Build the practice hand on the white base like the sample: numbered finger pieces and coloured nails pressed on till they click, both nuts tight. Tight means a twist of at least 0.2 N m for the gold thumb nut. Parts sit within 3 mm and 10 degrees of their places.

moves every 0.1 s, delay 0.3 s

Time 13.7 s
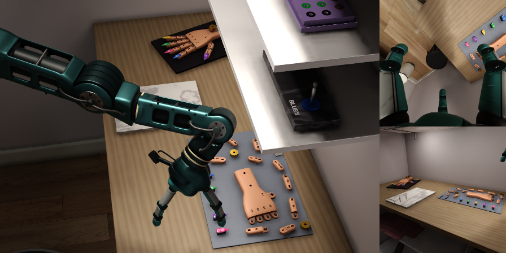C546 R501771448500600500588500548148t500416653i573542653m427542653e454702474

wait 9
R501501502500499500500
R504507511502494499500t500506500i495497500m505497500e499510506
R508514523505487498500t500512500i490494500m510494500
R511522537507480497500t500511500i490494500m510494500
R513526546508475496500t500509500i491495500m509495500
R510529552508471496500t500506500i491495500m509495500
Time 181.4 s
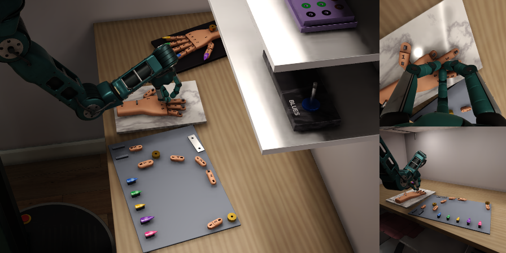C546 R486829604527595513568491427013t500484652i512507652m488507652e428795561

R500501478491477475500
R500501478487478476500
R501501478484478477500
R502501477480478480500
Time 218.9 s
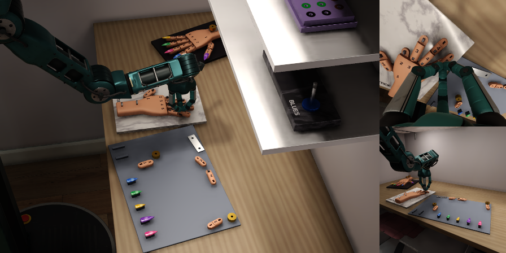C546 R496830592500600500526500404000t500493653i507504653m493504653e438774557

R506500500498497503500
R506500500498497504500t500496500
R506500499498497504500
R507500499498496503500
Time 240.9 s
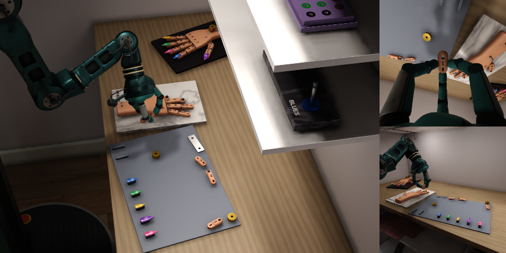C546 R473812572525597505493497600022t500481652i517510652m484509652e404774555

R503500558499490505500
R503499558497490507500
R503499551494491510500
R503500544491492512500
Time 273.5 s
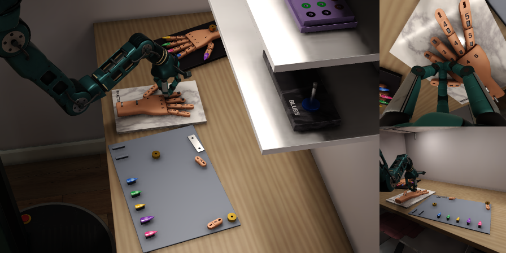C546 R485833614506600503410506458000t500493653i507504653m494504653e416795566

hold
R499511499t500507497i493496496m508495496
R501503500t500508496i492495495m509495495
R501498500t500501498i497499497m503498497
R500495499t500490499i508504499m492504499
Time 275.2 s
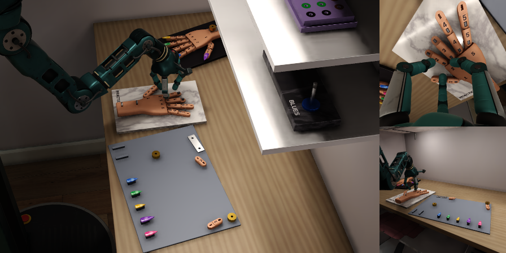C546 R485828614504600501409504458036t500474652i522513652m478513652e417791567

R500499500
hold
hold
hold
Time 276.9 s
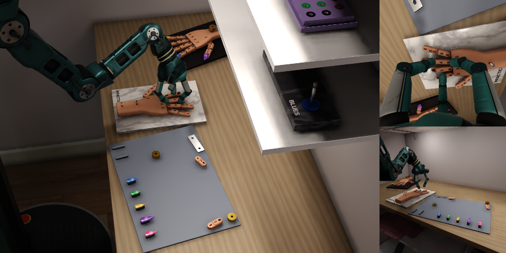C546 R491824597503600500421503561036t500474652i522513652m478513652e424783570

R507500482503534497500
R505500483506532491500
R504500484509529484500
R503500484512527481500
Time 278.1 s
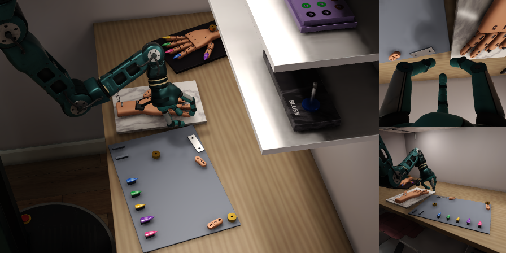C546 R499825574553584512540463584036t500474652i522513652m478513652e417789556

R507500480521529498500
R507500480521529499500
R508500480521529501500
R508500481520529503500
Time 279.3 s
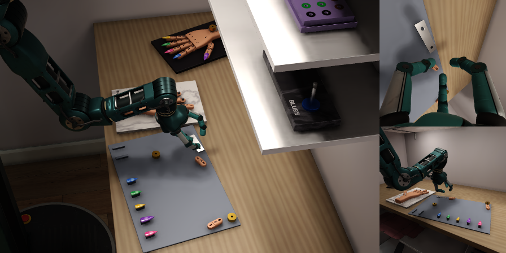C546 R508825550558581498570449450036t500474652i522513652m478513652e423788543

R503514497501505521500
R501507500500501512500
R499502501500500504500
hold
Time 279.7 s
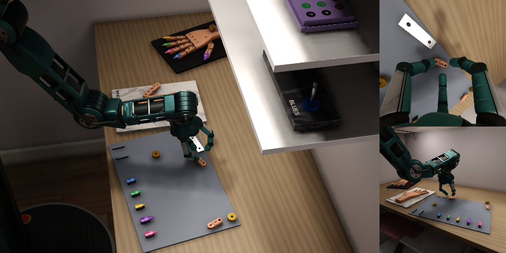C546 R510832543528596495559479422036t500474652i522513652m478513652e441777539

hold
hold
R501501500
hold
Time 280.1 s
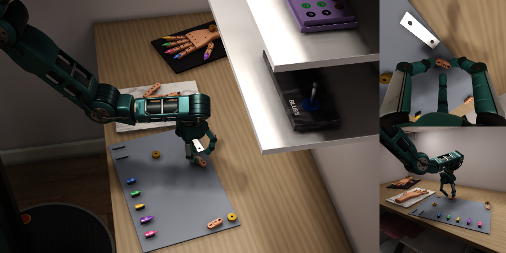C546 R510833544521598495560483422036t500474652i522513652m478513652e443775539

R500501500500500501500
R501505500499500506500
R503510500499500512500
R503511500500500512500
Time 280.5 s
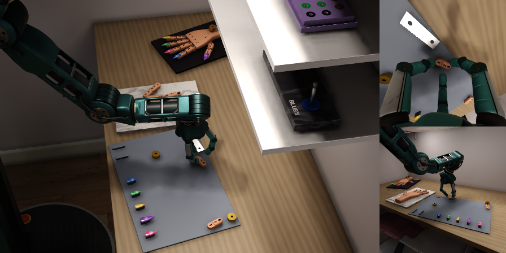C546 R510833544521598495561483422036t500474652i522513652m478513652e443775539

R501511500500499508500
R499509500
R499505500500500501500
R499503500
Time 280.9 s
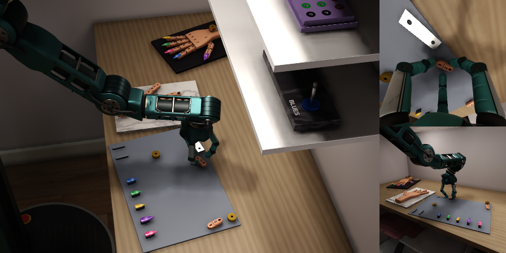C546 R510837544507600495562492422036t500474652i522513652m478513652e454763538

hold
hold
Rt500502500i498499500m502499500
Rt500504500i496498500m504498500
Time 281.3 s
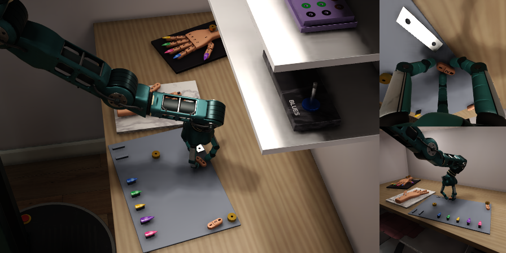C546 R510839544505600495563493423036t500474652i522513652m478513652e456761538

hold
Rt500504500i496498500m504498500
Rt500504500i496498500m504498500
Rt500504500i496498500m504498500
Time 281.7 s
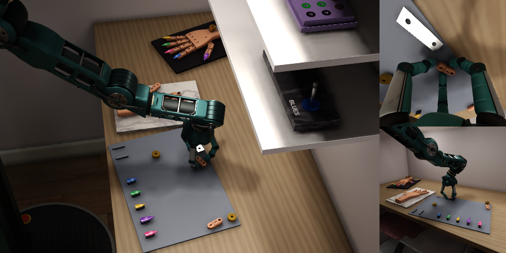C546 R510839544505600495563493423030t500477652i520511652m480511652e456761538

Rt500504500i496498500m504498500
Rt500505500i496497500m504498500
Rt500502499i497498498m503498498
Rt500505497i493496496m507496496
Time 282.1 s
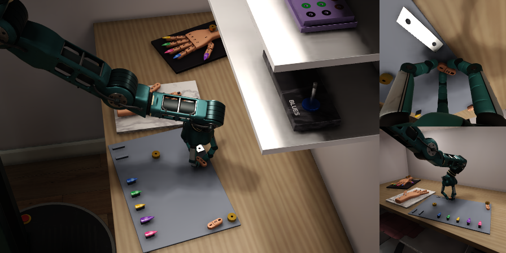C546 R510839544505600495563493423022t500480653i516509653m484509653e456761538

Rt500506497i492495495m508495495
hold
R500499500t500505498
R500495500
R500491500
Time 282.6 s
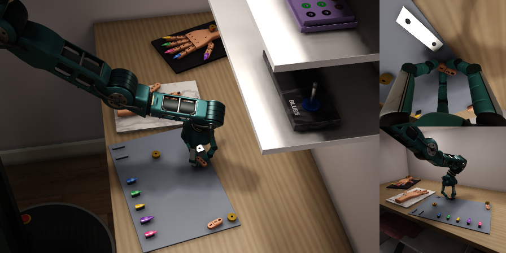C546 R510839544505600495563493423020t500481652i515509652m485509652e456761538

R500486500
R500483500
R500489500
R500497500
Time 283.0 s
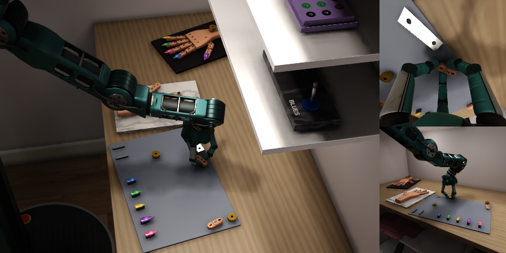C546 R510837544505600495563493423019t500482652i515509652m485509652e455763538

hold
hold
R500497500
R500491500e500491500
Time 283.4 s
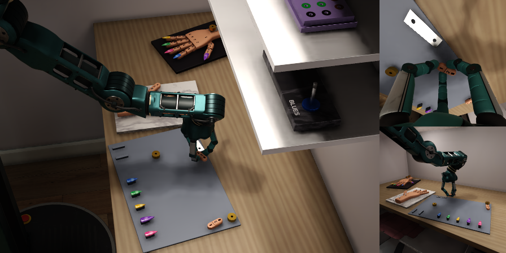C546 R510833544505600495563493423019t500482652i515509652m485509652e453764538

R500483500e500482500
R500477500e500479500
R499475500e499481500
R500477500e499480500
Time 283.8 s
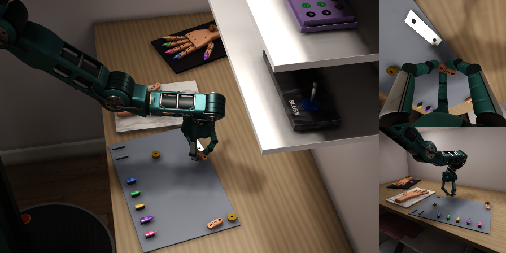C546 R510830544505600495563493423019t500482652i515509652m485509652e453760538

R500481500e500479500
R500487500e501479500
Re501488500
hold
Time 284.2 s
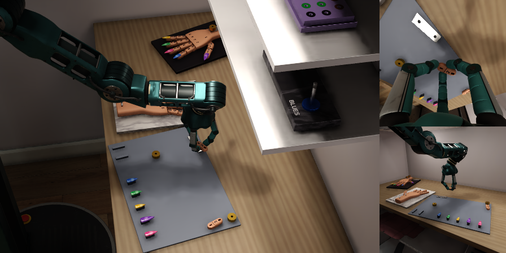C546 R510820544505600495563493423019t500482652i515509652m485509652e453752538

hold
hold
hold
R499500502499498492500
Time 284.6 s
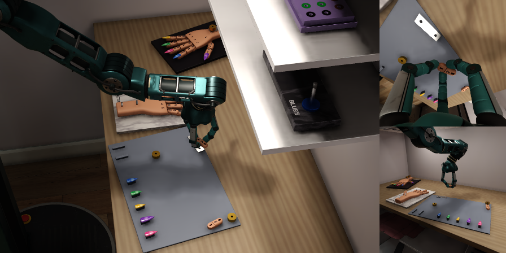C546 R510818543505600495563493423019t500482652i515509652m485509652e454749538

R498501503499495484500
R495500506499490480500
R495499512497481479500
R495500517493474481500
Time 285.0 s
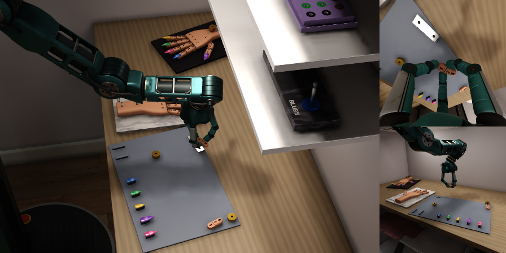C546 R510818544516598494564485425019t500482652i515509652m485509652e446757539

R496501519490470484500
R497501521488468488500
R497501522486467491500
R497500522485467493500
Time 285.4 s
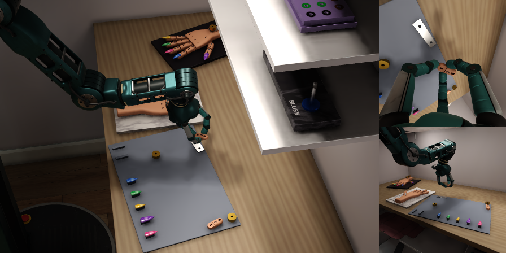C546 R509818551545589497579459454019t500482652i515509652m485509652e432768544

R496500522484468495500
R497500523483468498500
R497500523483467500500
R498499523483467502500
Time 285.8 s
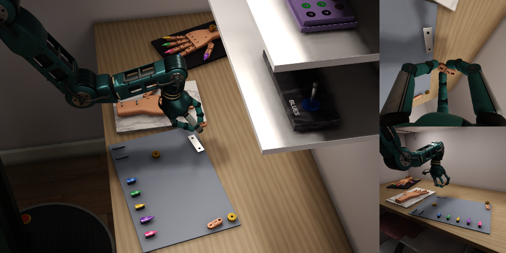C546 R508818559554584502584446499019t500482652i515509652m485509652e428770548

R498499522483468505500
R498499521484469508500
R498499521484469512500
R499500520485470515500
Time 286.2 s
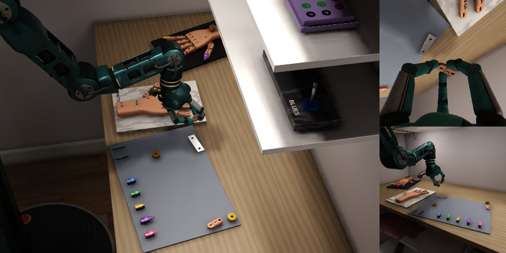C546 R507817569551586506572454552019t500482652i515509652m485509652e427769555

R499500519487471518500
R500499517489473520500
R500499515491475519500
R499499515492476517500
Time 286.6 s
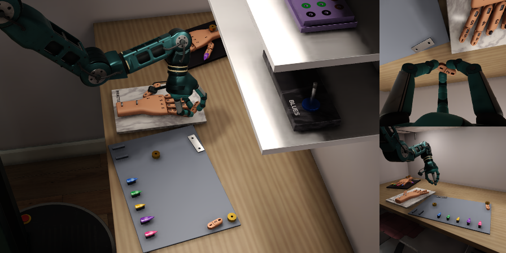C546 R506818578530595505545482587019t500482652i515509652m485509652e435763563

R498500517494472512500
R497500520498467507500
R495501521500464504500
R496500522501463502500
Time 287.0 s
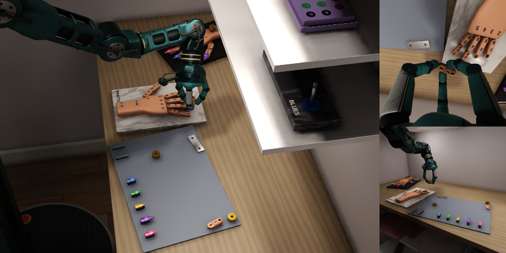C546 R505817585502600498510502600019t500482652i515509652m485509652e447748573

R497500522501463501500
R497500522501463501500
R497500522501464502500
R497500522502464502500
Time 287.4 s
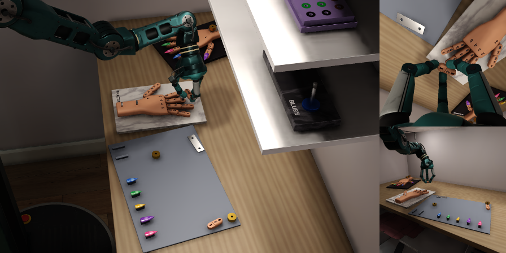C546 R504817595498600497450501587019t500482652i515509652m485509652e441752577

R496501522502463502500
R496500522502463502500
R497500522502463502500
R497501522502463501500
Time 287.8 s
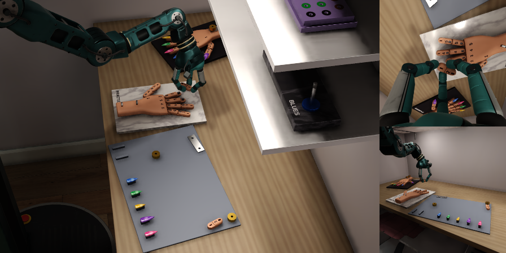C546 R503818604496600498415498553019t500482652i515509652m485509652e436756577

R497507521502463502500
R497513521502465502500
R498526516502473501500
R499537510502482501500
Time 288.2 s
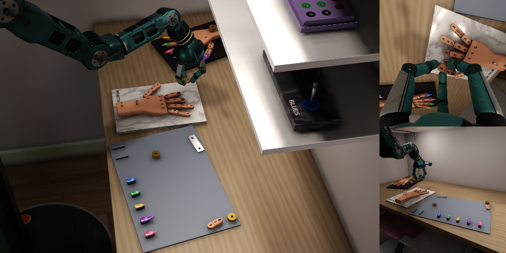C546 R501819615495600497400494493019t500482652i515509652m485509652e433759577

R499534504
R500522501501497500500
R500511499
R500503499
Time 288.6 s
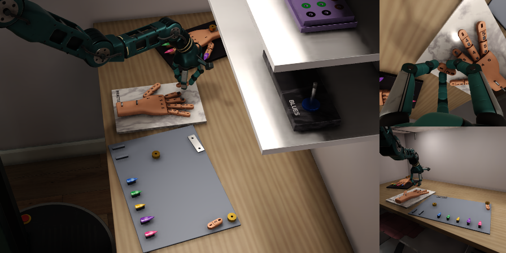C546 R500832620494600497407493464019t500482652i515509652m485509652e436756578

hold
hold
hold
hold
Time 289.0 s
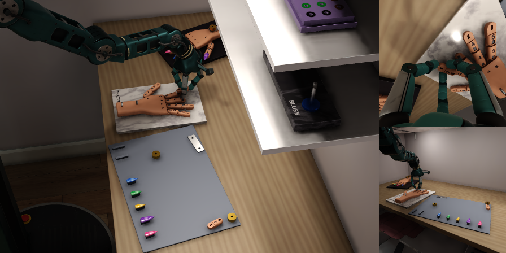C546 R500834620494600498407494463019t500482652i515509652m485509652e436756578

R500500501501500500500
hold
R500501500
R500503500
R500503500
R500502500
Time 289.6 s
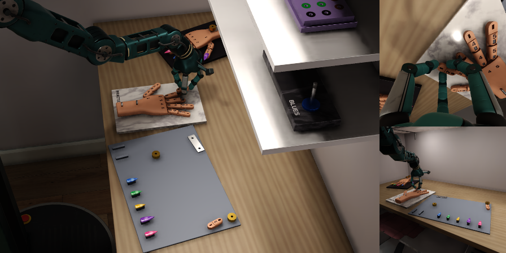C546 R500835620494600499407494463019t500482652i515509652m485509652e436756578

R500501500
R500501500
hold
hold
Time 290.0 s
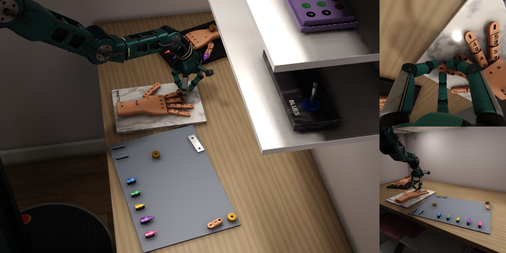C546 R500836620494600499407494463019t500482652i515509652m485509652e436755578

Rt500504498i494498498m505497498
Rt500501499i498499499m502499499
Rt500499500i501500500m499500500
Rt500499500i501501500m499501500
Rt500498500i502501500m498501500
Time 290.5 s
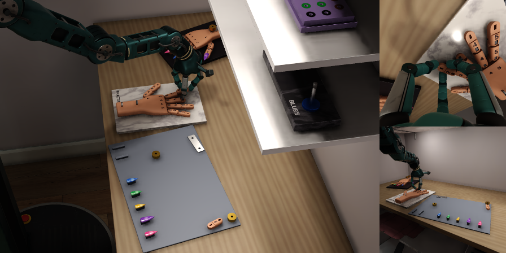C546 R500836620494600499407494463020t500482652i515509652m485509652e437755579

Rt500498500
R500499500
R500494500i501501500
R500489500m499501500
R500487500i501501500
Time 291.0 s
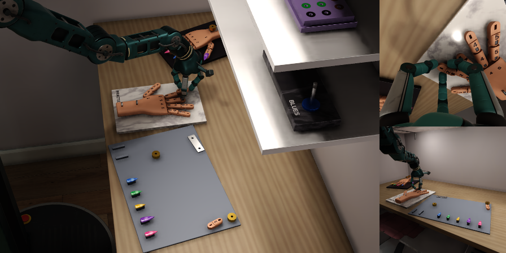C546 R500836620494600499407494463025t500479652i517510652m482510652e437755579

R499488499t500499500
R498492499
R497497499500500499500t500502500i498499500m501499500
R496500498t500504500i496498500m503498500
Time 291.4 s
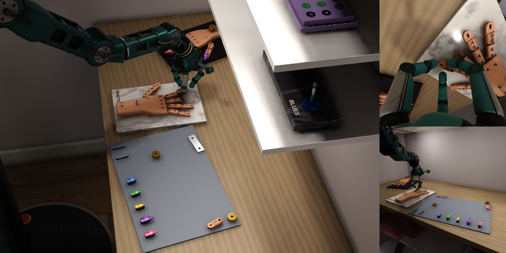C546 R500831621494600499407494463026t500479652i519511652m482511652e435758577

R495501497500499499500
R494500498501498498500t500504500i496498500m503498500
R493500498501499498500t500504500i496498500m503498500
R494500497500499498500i496498500m503498500
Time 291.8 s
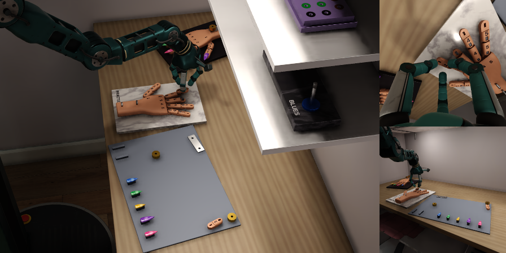C546 R499830620495600499407495463023t500481652i517510652m483510652e432760576

R495500497500499498500t500504500i496498500m504498500
R496500498t500504500i496498500m504498500
R497500499500499499500i496498500m504498500
Rt500504500i496497500m504498500
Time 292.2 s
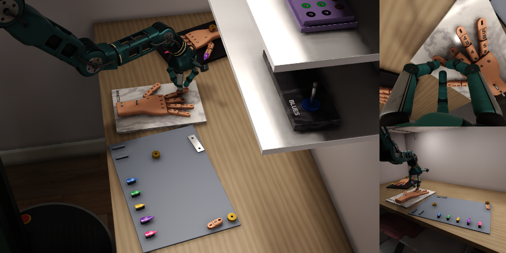C546 R496830619498600500408498461014t500485652i512507652m486508652e428764573

R499500499t500504501i495497500m504498500
Ri495497500m504498500
Rt500504500m504498500
Ri498499499
